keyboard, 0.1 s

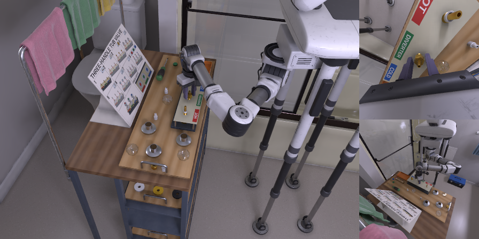R 61 1004 1124, 1 100 0, -83 1 -55, 31. Camera 1096, 1 72 69, 100 -2 0

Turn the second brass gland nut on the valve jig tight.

> f1 q2 z5
